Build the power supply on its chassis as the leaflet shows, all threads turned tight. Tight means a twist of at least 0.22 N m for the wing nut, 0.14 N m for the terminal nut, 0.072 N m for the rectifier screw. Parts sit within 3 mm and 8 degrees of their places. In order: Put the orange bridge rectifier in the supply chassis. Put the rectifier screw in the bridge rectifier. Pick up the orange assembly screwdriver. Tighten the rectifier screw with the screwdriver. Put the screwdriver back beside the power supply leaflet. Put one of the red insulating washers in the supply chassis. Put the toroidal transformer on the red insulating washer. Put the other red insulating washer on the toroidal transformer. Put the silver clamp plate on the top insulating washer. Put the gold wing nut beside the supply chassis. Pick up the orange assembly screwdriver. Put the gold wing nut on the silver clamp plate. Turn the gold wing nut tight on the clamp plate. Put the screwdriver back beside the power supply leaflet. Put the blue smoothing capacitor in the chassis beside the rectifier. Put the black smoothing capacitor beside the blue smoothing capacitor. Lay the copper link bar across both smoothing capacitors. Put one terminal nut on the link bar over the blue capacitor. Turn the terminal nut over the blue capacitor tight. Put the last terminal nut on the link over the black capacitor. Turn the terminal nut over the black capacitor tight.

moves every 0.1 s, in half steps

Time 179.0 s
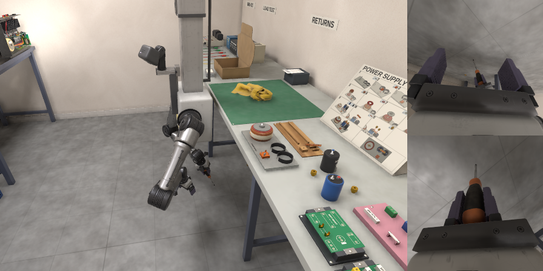C531 R513808624538592508590465476029e442746679 L477790559521595523424501566094e451720472

R599506529512528497500e585510522
R603504531511528494500e585506522
R605504530511526494500e582504519
R605506531511526494500e583502517
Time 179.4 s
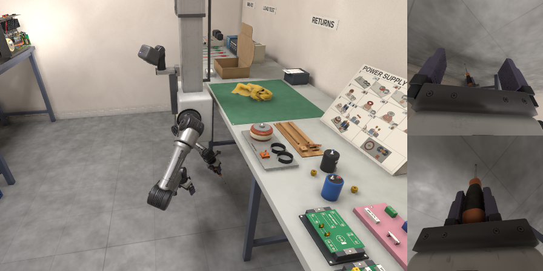C531 R533810630542590508583465456029e459748684 L476790559521595523424500566094e451720472

R602504532511524496500e579496515
R598504535511520496500e577492514
R597502539508516497500e574490513
R596504545505512498500e569488513
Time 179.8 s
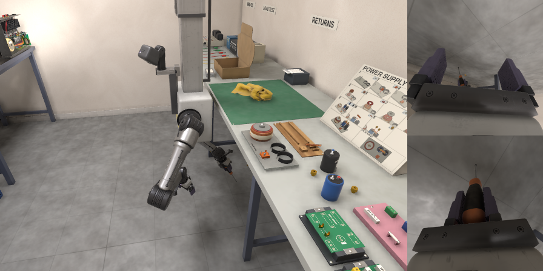C531 R554811637546589507574467441029e475747686 L476790559521595523424500566094e451720472

R594502553504510500500e567484514
R589500560506510501500e564480515
R586498562506510501500e563478516
R583498563507510499500e561476516
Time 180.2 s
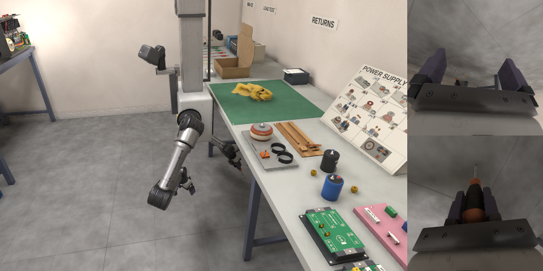C531 R573811648546589508570470435029e489743689 L477790559521595523424500565094e451720472

R582498565507510499500e562474514
R580498569508510502500e561474511
R573500576506510501500e557474511
R562500584506508501500e544472514
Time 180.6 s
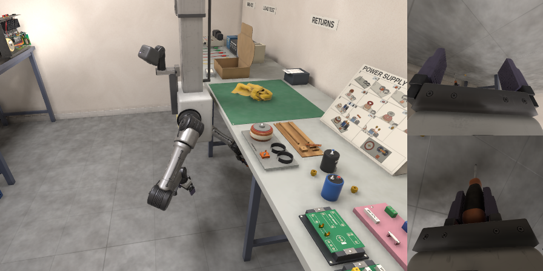C531 R590811662546588508565473429029e501738692 L477790559521595523424500566094e451720472

R542502595506506501500e532470522
R520504602509504504500e519474529
R501504606511504505500e505476536
R487504607513506506500e496478538
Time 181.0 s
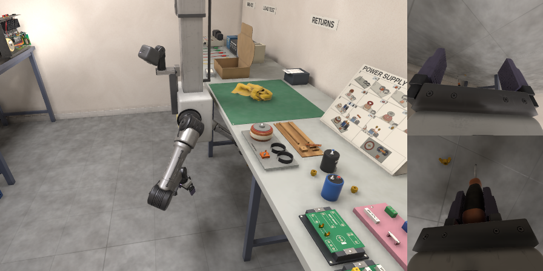C531 R595812683544589512562479425029e506732697 L477790559521595523424500566094e451720472

R483504602511506505500e492478536
R480506590509504504500
R485504570507502503500
R490502550505502503500
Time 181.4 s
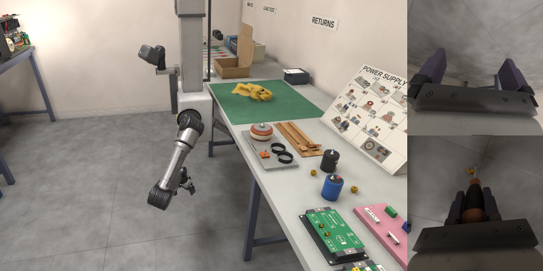C531 R592813701542589517560486421029e504728704 L476790559520595523424500565094e451720472

R495500529
hold
hold
hold
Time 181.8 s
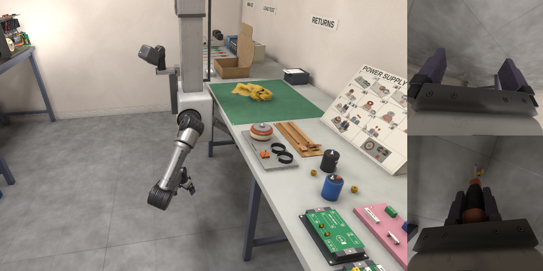C531 R591813705542589517560487421029e504727705 L476790559520595523424500566094e451720472

hold
hold
hold
R511504492500504509500
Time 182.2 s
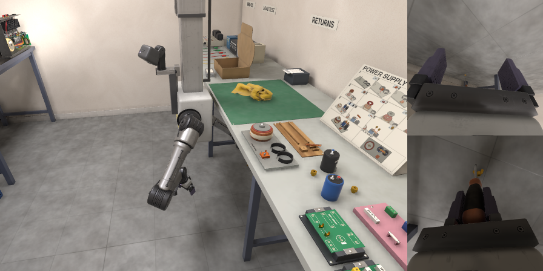C531 R591813705541589517560488421029e504727705 L476790559520595523424500565094e451720472

R520510485500508520500
R527514489496508522500
R526516501495504520500
R515518505494500513500
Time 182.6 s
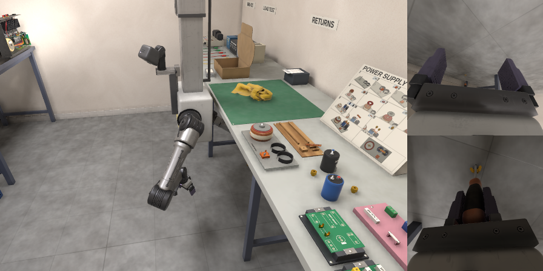C531 R597816703528595513558494419029e515726698 L477790559521595523424501566094e451720472

R505518504497500507500
R496516503
R497512501
R498510499
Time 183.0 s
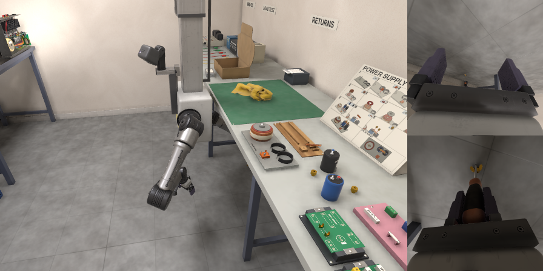C531 R596820704526596512558494419029e519726692 L476790559520595523424500566094e451720472

R501506498
R499502497
R495498496499500502500
R491498496498500504500
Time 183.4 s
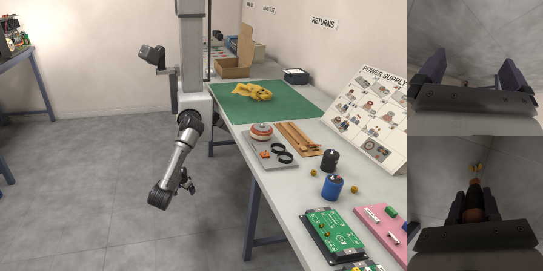C531 R596820703526596512558495419029e519726692 L476790559520595523424500566094e451720472

R492498494498500504500
R492498494498500504500
R493498492498500504500
R493498492497500505500
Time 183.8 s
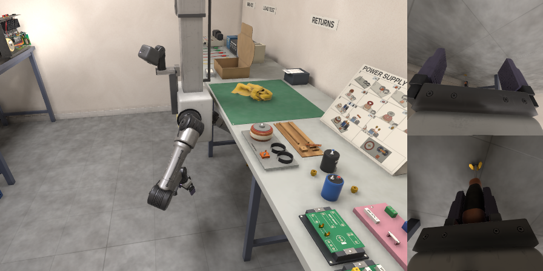C531 R594819702523597511558495419029e518726694 L477790559521595523424500565094e451720472

R489500490497500505500
R490498489497500505500
R489498490497500505500
R489498490497500505500
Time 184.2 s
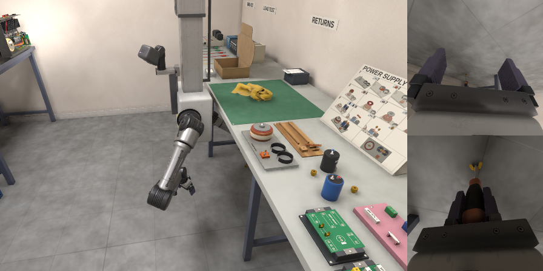C531 R592819700519598509558496419029e517726695 L476790559520595523424500565094e451720472

R489498490497500505500
R487498490497500505500e489506504
R487498490497500505500
R487498490497500505500
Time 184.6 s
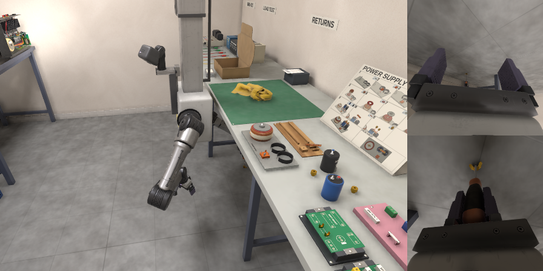C531 R589819698516598508558497419029e515727696 L476790559520595523424500565094e451720472

R487498490497500505500
R490498489497500505500
R490498489497500505500
R490498489497500507500
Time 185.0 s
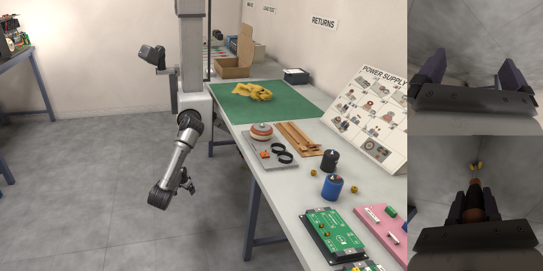C531 R587819695512599506558498419029e514727697 L476790559520595523424500566094e451720472

R487498490497500507500
R491498491
R494500495498500504500
R496500498
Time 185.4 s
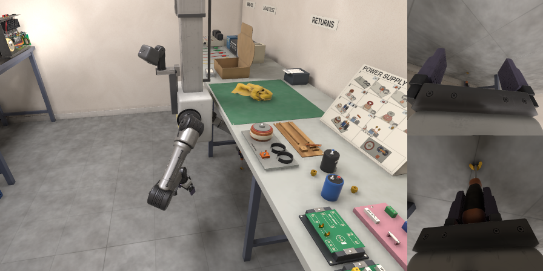C531 R585819694508600504558499419029e514727697 L476790559520595523424500566094e451720472

hold
hold
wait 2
R498500495500498500500
R496500489501496503500
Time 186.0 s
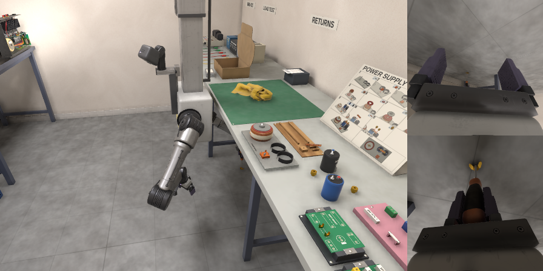C531 R585819693508600504559499419029e514727697 L476790559520595523424500566094e451720472

R493500488500496504500
R490498489498496504500
R484498488497496505500
R480498486497494505500
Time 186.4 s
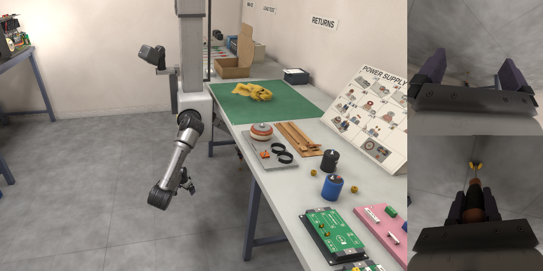C531 R582818691504600504561500421029e513727698 L476790559520595523424500566094e451720472

R476500480495492506500
R473500476495490506500
R473500474495490506500
R473500472493490506500
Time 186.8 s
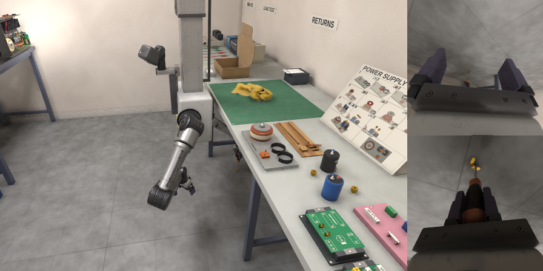C531 R577818686500600500567500426029e510728699 L476790559520595523424500565094e451720472

R473500474493490506500
R474500475495490506500e479512501
R474500475495490506500
R473502472493492506500
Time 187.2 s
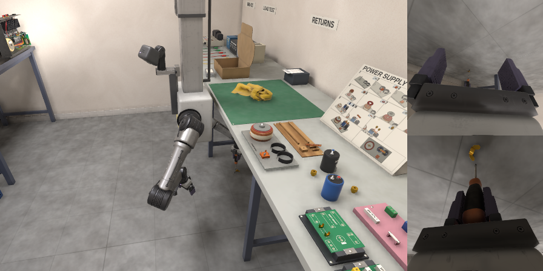C531 R571818680496600496572500431029e506730700 L476790559520595523424500566094e451720472

R475500473493492506500
R475500473493490506500
R475500473493490506500
R476502471495490506500
